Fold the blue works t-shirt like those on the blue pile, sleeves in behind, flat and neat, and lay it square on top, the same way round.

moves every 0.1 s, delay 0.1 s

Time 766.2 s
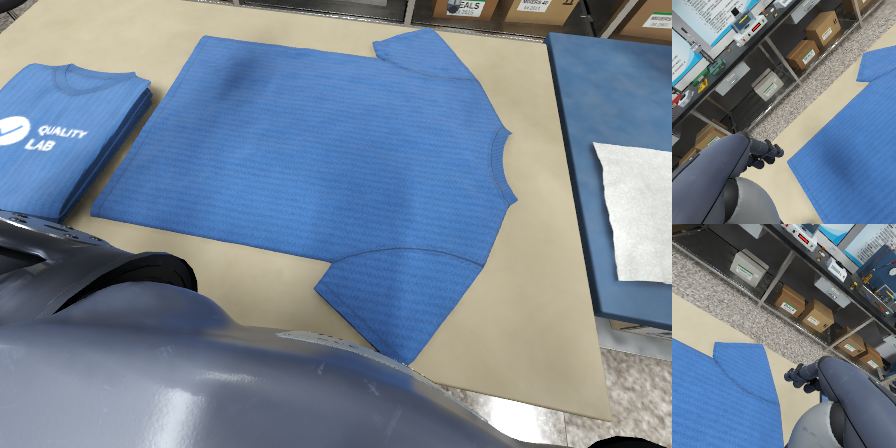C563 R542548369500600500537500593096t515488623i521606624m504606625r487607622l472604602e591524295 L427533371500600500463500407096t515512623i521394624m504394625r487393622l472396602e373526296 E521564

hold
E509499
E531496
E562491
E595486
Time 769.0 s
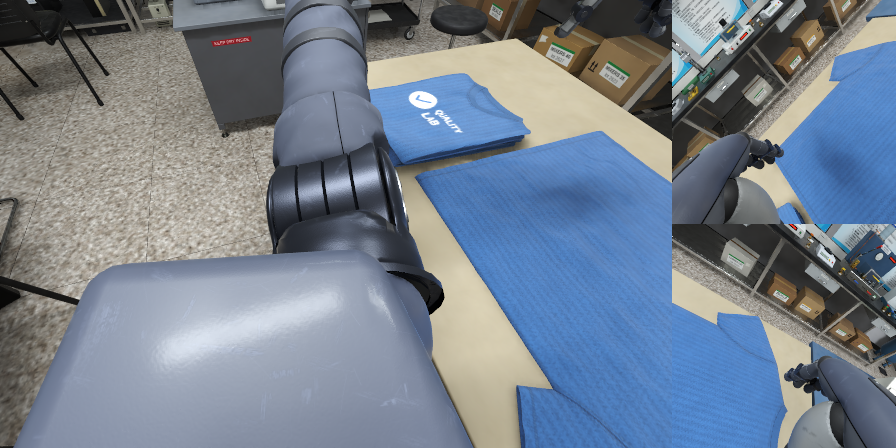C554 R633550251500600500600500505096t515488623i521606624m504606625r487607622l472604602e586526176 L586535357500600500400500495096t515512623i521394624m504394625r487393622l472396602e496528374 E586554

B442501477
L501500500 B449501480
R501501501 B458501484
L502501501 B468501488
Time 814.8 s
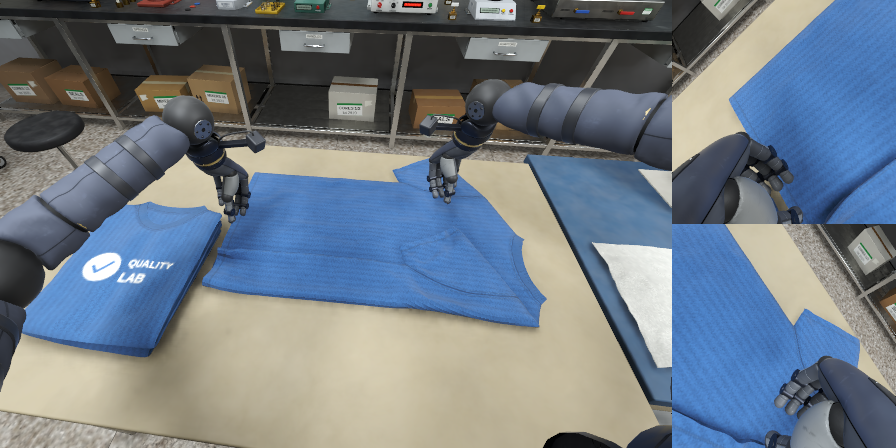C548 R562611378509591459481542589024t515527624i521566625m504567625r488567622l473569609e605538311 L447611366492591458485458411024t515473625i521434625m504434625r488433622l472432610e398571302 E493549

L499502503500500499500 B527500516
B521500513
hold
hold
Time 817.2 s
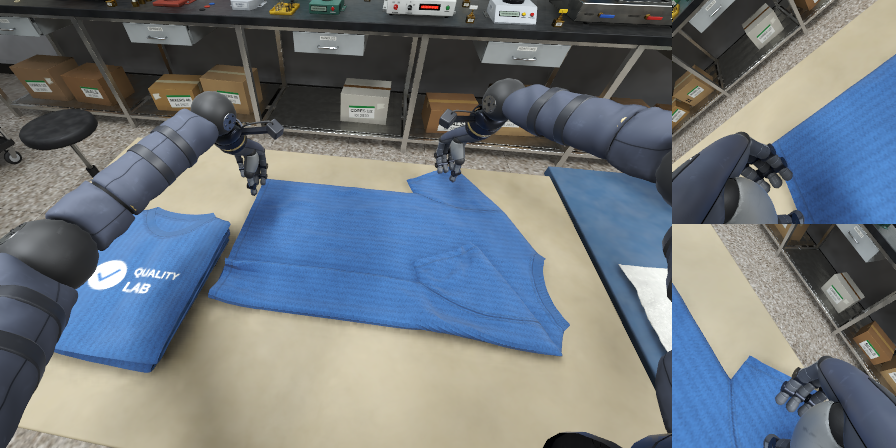C548 R572614403504598481476520595032t515523624i521570625m504570625r488571622l473573609e601545314 L454614393497598480487480403032t515477625i521430625m504430625r488429622l473428610e412570309 E493549

R508507521508499502500 L505507523508499499500
R507507520508499502500 L504507521508499499500
R507509517507499502500 L503509519508499499500
R506511515506498501500 L503511517507498500500
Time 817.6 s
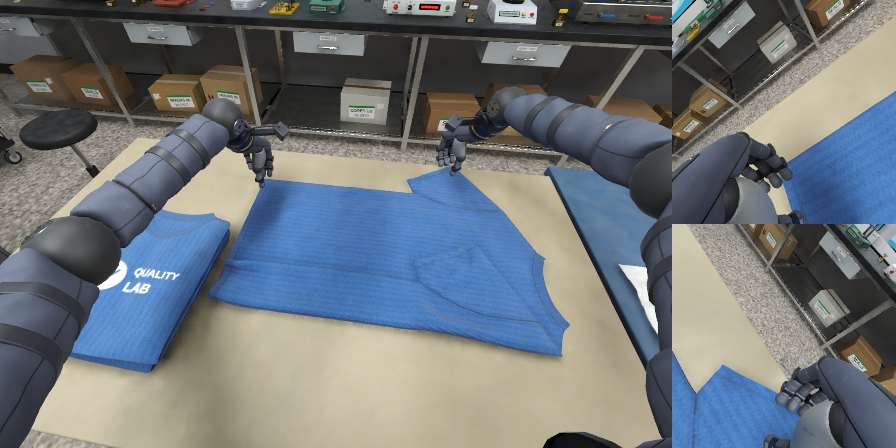C548 R576617412502600492474508596032t515523624i521570625m504570625r488571622l473573609e598550316 L456617403499600492488492401032t515477625i521430625m504430625r488429622l473428610e418571311 E493549

R505514513505498501500 L502514514505498500500
R504515512504499501500 L502516512505498500500
R503514510504499501500 L501515510504498499500
R502512507503499501500 L501512507503499499500
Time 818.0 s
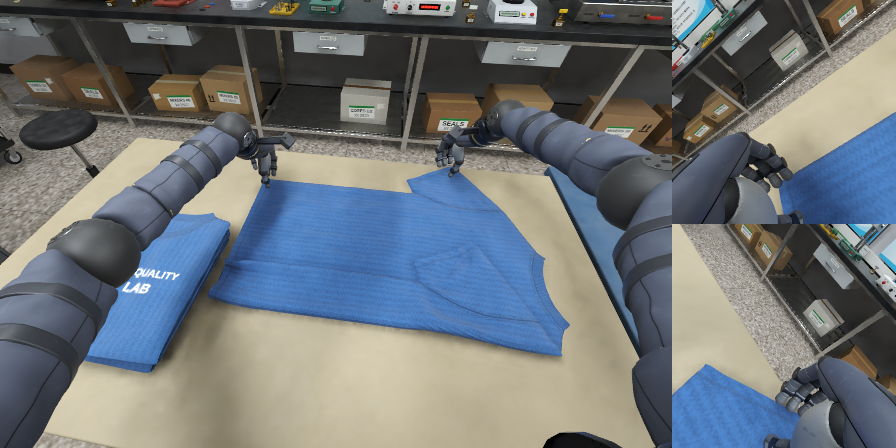C548 R578623418500600499472501596032t515523624i521570625m504570625r488571622l473573609e593556318 L457624410500600500491500400032t515477625i521430625m504430625r488429622l473428610e423573311 E493549

R502507503 L501506504
R501501501501500500500 L501502501
R500499500
hold
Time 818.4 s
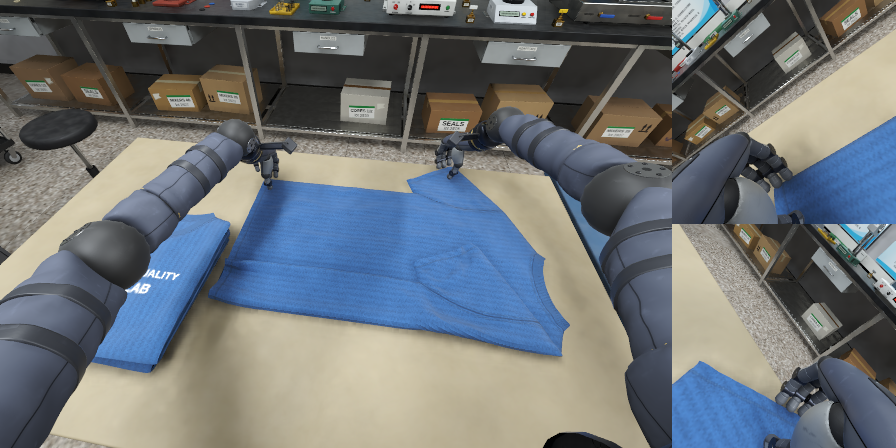C548 R579626420500600502471498596032t515523624i521570625m504570625r488571622l473573609e591560319 L458626411501600501491501400032t515477625i521430625m504430625r488429622l473428610e426574312 E493549

hold
R500501500 L500501500
R500503499 L500502500
R499504499 L500503500
R500504500 L500504501
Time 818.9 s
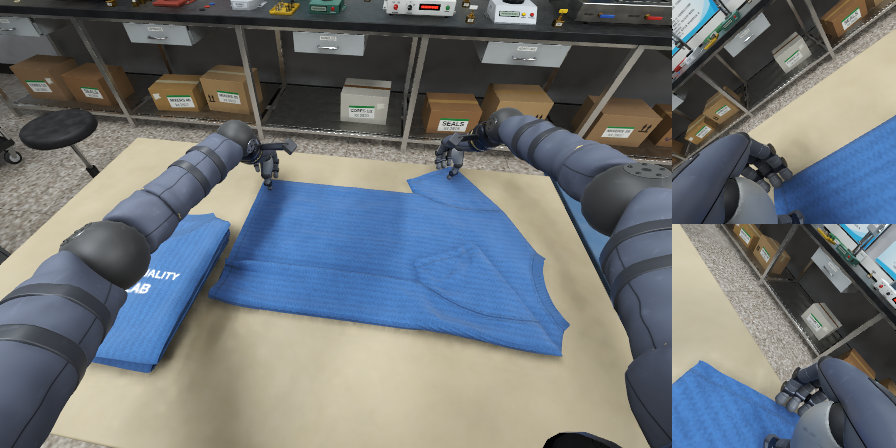C548 R579627419500600502471498596032t515523624i521570625m504570625r488571622l473573609e591560319 L458627411500600501491501400032t515477625i521430625m504430625r488429622l473428610e426575312 E493549

R500504500 L500505501
R500504500 L500505501
R500504500 L500503501
R500503500 L500502500
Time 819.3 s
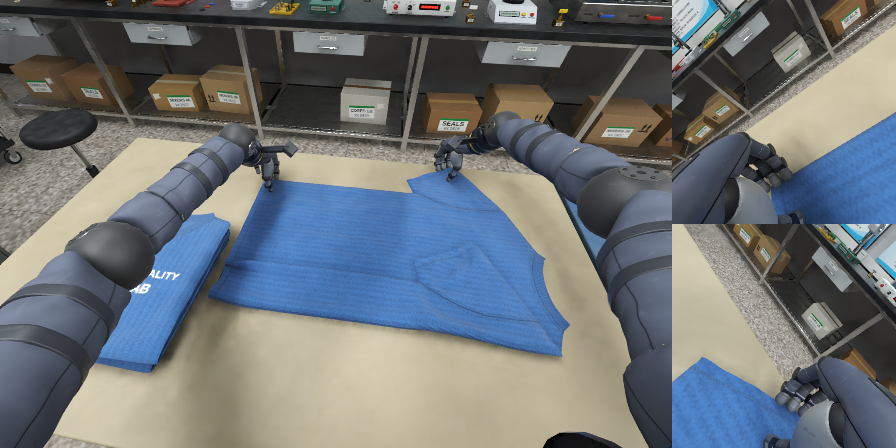C548 R579628420500600502471498596032t515523624i521570625m504570625r488571622l473573609e590561319 L458629412500600501491501400032t515477625i521430625m504430625r488429622l473428610e427575312 E493549

L500502500
R500501499
hold
R500501500
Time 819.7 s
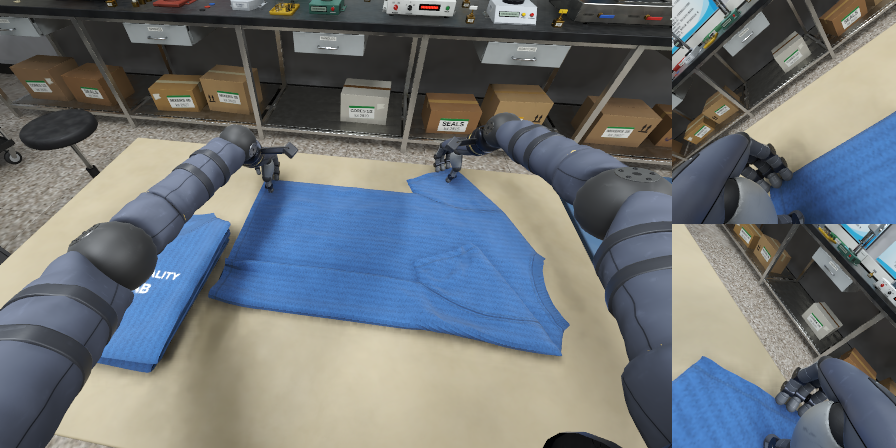C548 R579629420500600502471498596032t515523624i521570625m504570625r488571622l473573609e590562320 L458629412501600501491501400032t515477625i521430625m504430625r488429622l473428610e428575312 E493549

Rt500502500i500498500m500498500r500498500l500498500 Lt500498500r500503500l500502500
Rt501510498i500496499r500495500l500495500 L500501499t501492499i500503500m500502500r500506500l500505500
R501501499t502521494i500491498m500495498r500495500 Lt501484497i500507499m500504499
R501501498t504533487i499484495m500491497r500495500l500496500 L500501499t503472491i500514497m500508498l500504500
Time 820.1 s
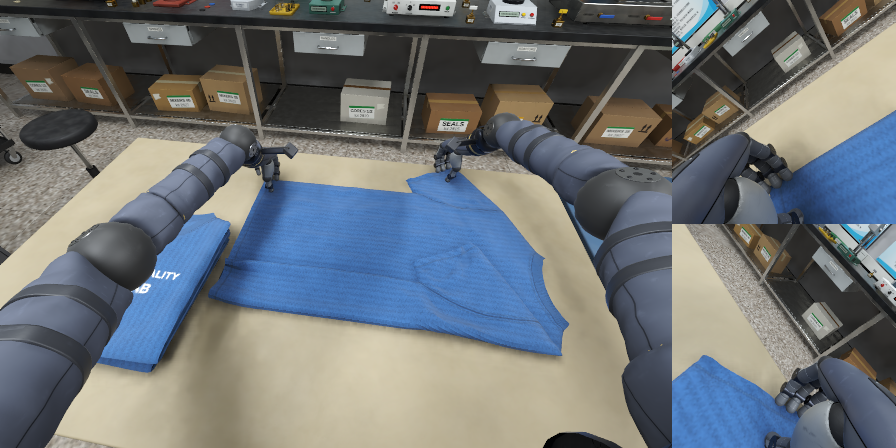C548 R579629419500600502471498596025t515528624i521567625m504569625r488568622l472570609e590562320 L458629412500600501491501400027t515473624i521431625m504431625r488433622l473431610e428575312 E493549

R501500498t504533484i499482494m500490496l500497500 L500501498t504464483i499520493m500511496r500503500l500503500
R500500498t503524488i499485495m501491498r500497500l500497500 L499500498t504472486m500510497r500503500l500504500
R500500498t503516492i500486495m501494499r500497500l500496500 L499500498t502482491i499513495m500507498r500504500l500504500
R500500498t503515492i500484494m500494499r500496500l500496500 L499500498r500504500
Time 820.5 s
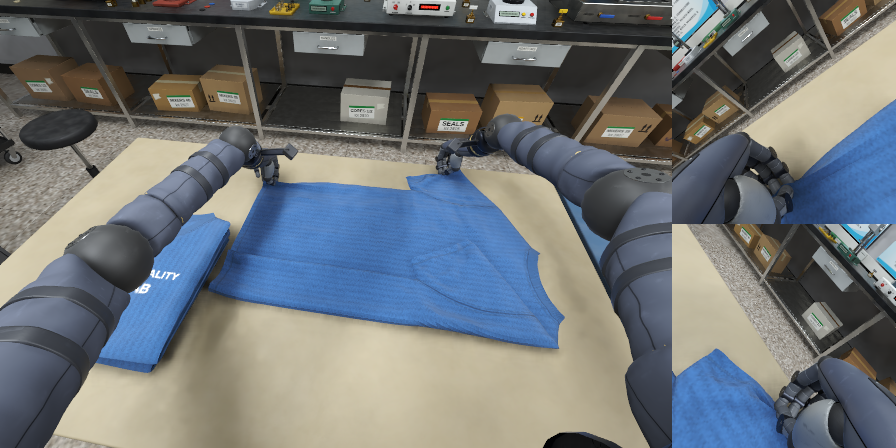C548 R579629418500600502471498596000t517553616i520561623m504559622r488564622l472566609e592561319 L458630411500600501491501400000t516451618i520439624m504440622r488437622l473435610e426576311 E493549

Rt502513493i500483494m500494499r500495500l500495500 L500500498t503482491i500517494m500506499l500503500
R501500499t502510495i499486495r500495500l500496500 L500499498i500518494r500503500l500503500
R501500498t502512494i498484495m500497500l500496500 L500500498t503481489i500520493m501507498
R501500498t502511495m500497500r500497500l500497500 L500500498t503479488i499521492m501508497r500503500l500503500
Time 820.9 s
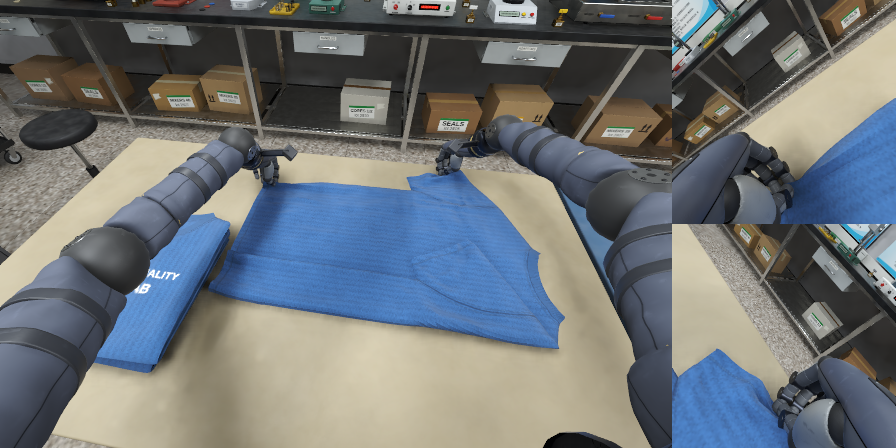C548 R579629418500600502471498596000t517554616i522559624m504554622r488558622l472560609e593561318 L458630410500600501491501400000t517451619i522438625m504442623r488441622l473439610e425576311 E493549

R500500498t503514492i498482493m500496499 L500500498t503478487i498521492r500503500
R500500498t503516491i499480492m500495498r500497500l500497500 L500500498t502477486i497522491m500508497l500502500
R501500498t504518490m500494498 L500500498t502476486i497523491m500508497r500502500l500502500e496498500
R501500498t504519489i500478491r500498500 L499500498t503475485m500508497
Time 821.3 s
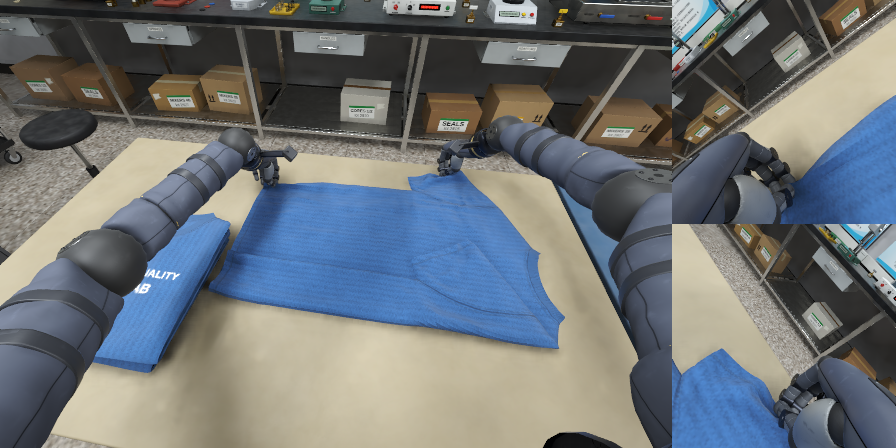C548 R579629417500600502471498596000t516554617i519559625m504553622r488555622l472557609e594561317 L458630409500600501491501400000t517451619i522439625m504443623r488444622l472442610e424577310 E493549

R501500498t500486508i501498501m500502503r500496500l501497500 L499500498i498524490m501509496r500502500l500502500
Rt499488507i500496500m500500503r500494500l500495500 Lt503474484
Rt499489507i496497501m500499503r500494500l500495500 Li497525490l500502500
Rt500494504i498493499m500497501r500495499l500495500 Lm500509496r500501500
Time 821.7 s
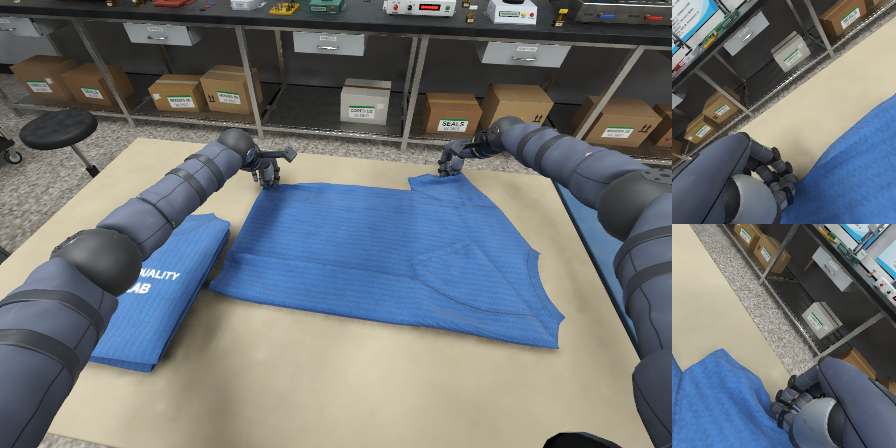C548 R580629417500600502471498596000t515551621i522557626m504552625r487550622l472553609e595560317 L458629409500600501491502400000t519450619i525439626m504444624r488446622l472444610e423577310 E493549

Ri499492499m500495500
Rt500497502i499491498 Lt502474483i496525489m500509496r500501500
Rt501499501m501498499 Lt503473483i497526489m501509496r500501500l500501500
Rt502514494i498484494m501494497
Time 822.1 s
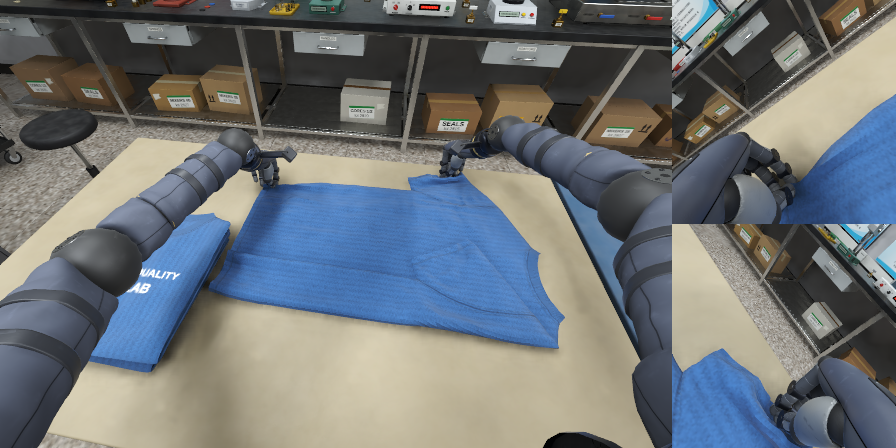C548 R580629417500600502471498596000t514549623i522555627m503549626r487547621l472549609e595560317 L458629409501600501491501400000t519450620i524439626m503445624r488447622l472445610e423577310 E493549

Rt505529483i497476489m502490494 Lm501509496r500501500
Rt506536477i496472486m501487493 Li499527488m501510496r500501500
Rm501487492 Lt504473483
Ll500501500
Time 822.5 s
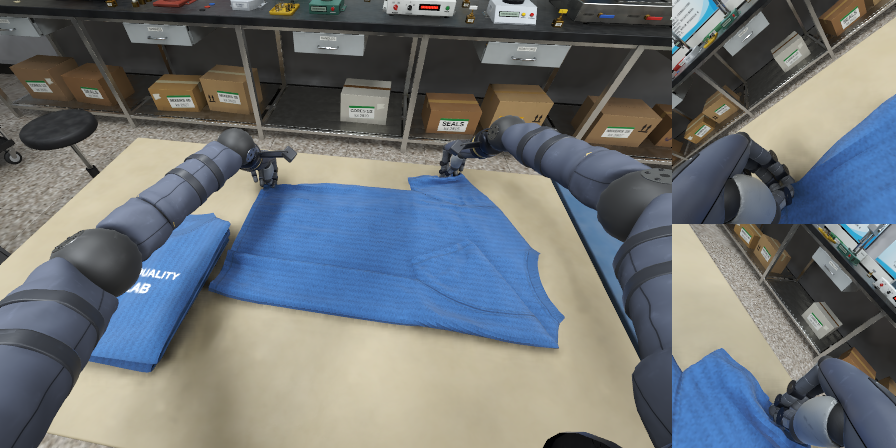C548 R580629417500600502471498596000t516551623i523554627m506548626r487547621l472549609e595560317 L458629409501600501491501400000t517450620i520438626m504445624r488448622l472446610e423577310 E493549

Rt505533478 Lr500501500
hold
Rt507529480m502489494
R500500500t507528481 L500500500
R500497499i496477488 L500497500
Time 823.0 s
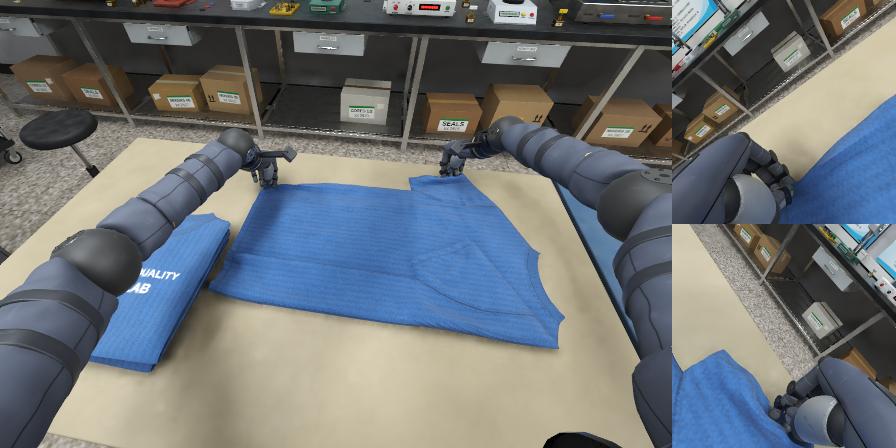C548 R580629417500600502471498596000t514557620i523551626m504547625r487547621l472549609e595560317 L458629409501600501491501400000t517450620i520438626m504445624r488449622l472447610e423577310 E493549

R500494498 L500495499
R500492498 L500492498
R501491498e504491499 L499490498
R501491498 L499490498
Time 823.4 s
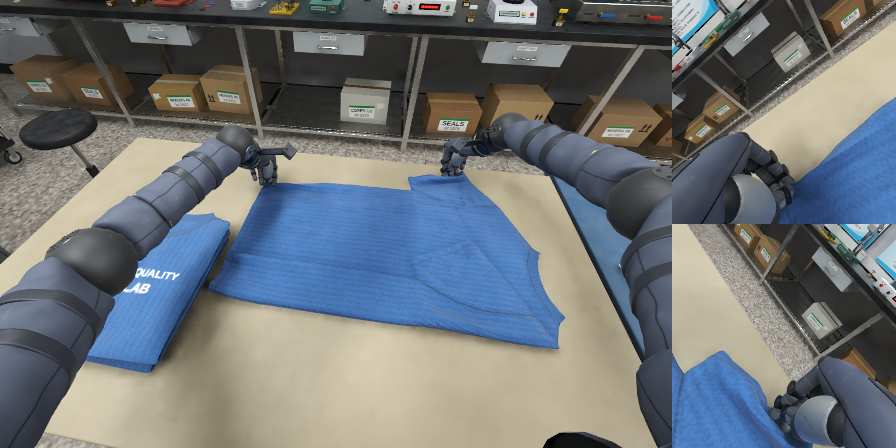C548 R580627416500600502471498596000t514557620i522551626m504547625r487547621l472549609e597559316 L458627408500600501491501400000t517450620i520438626m504445624r488449622l472447610e421576310 E493549

R500491498 L500492498
R500492498 L500493498
R500494499 L500495498
L500497499
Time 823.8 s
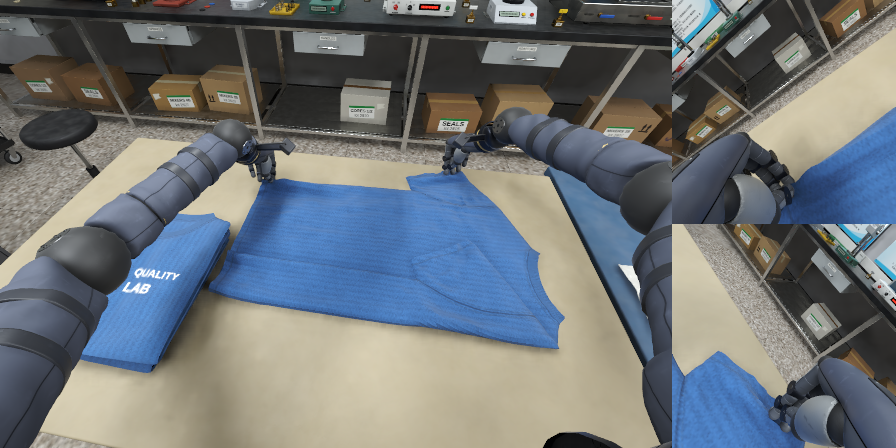C548 R580623415500600502471498596000t514557620i522551626m504547625r487547621l472549609e599556315 L457624407500600501491501400000t517450620i520438626m504445624r488449622l472447610e420575310 E493549

hold
hold
Rt501487504i499499499m500504500r500504500l500504500
R500500499t500486503i500499500m499504501
Rt499489502m499503501
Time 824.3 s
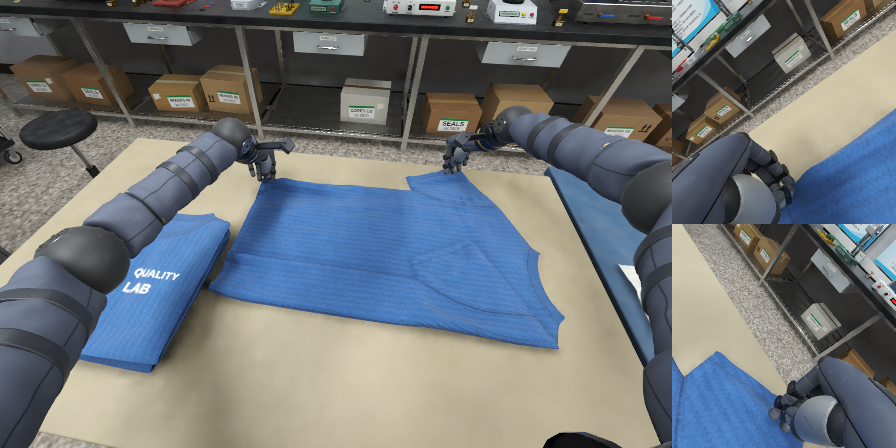C548 R580623415500600502471498596000t514557620i522552626m504547625r487547621l472549609e599556315 L457623407500600501491501400000t517450620i520438626m504445624r488449622l472447610e419575310 E493549

Rt500498499i499493498m499500500
Rt499494501i500496499m500502501
Rt499492502i500499500
Rt498492502i501500500m499504502
Rt498489502i501503501m499506502r500503500l500502500
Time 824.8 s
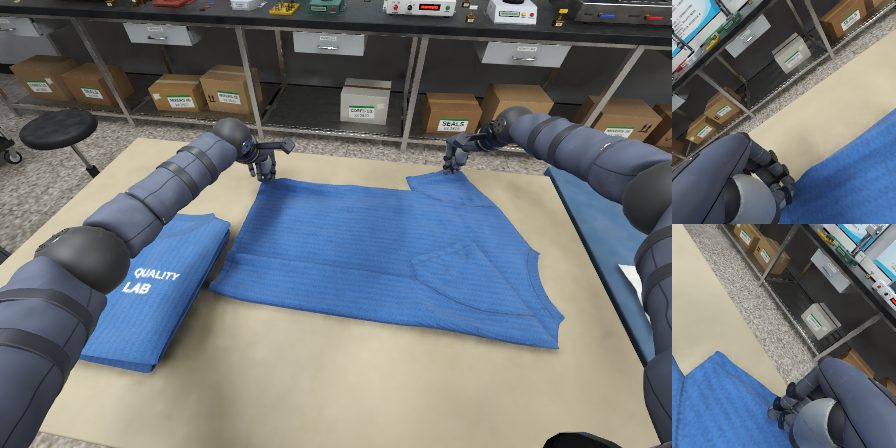C548 R580623415500600502471498596000t515552619i524551626m504546624r487551621l472553609e599556315 L457623407500600501491501400000t517450620i520438626m504445624r488449622l472447610e419575310 E493549

R500500501t497485502i501505501m498509502r500506500l500505500
R499501502501500500500t497480502i501511502m498512502r500509500l500506500
R499502501t497482503i501509502r500506500l500506500
R500502501t499486502i501513503m501510501r500505500l500508500
